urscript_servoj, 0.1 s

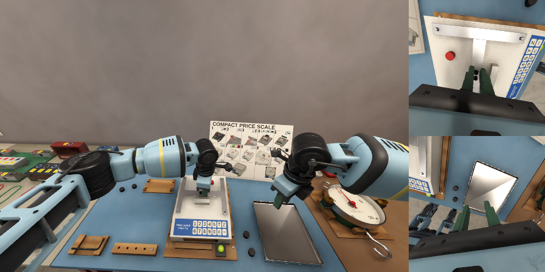R joints 98 55 -88 122 -92 90 -144, 379 -237 185, 1 0 -100, 51 -86 0, 33. L joints 90 12 -91 82 80 -86 -27, 466 9 101, -1 0 -100, -99 13 1, 14. Torso joints 506. Base. Camera 117 3 602, 84 3 -55, 3 -100 0
servoj([1.7057, 0.9623, -1.5368, 2.1289, -1.5984, 1.5780, -2.5080]) # right
rq_move(178) # right
servoj([1.5627, 0.2027, -1.5824, 1.4354, 1.4019, -1.4957, -0.4645]) # left
rq_move(223) # left
set_torso([0.506])
set_base([0.000, 0.000, 0.0000])

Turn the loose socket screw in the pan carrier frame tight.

servoj([1.7002, 0.9602, -1.5405, 2.1244, -1.6004, 1.5748, -2.5105]) # right
rq_move(179) # right
servoj([1.5444, 0.1970, -1.5651, 1.4162, 1.3862, -1.5075, -0.0199]) # left
set_torso([0.508])
set_base([0.000, 0.000, -0.0003])
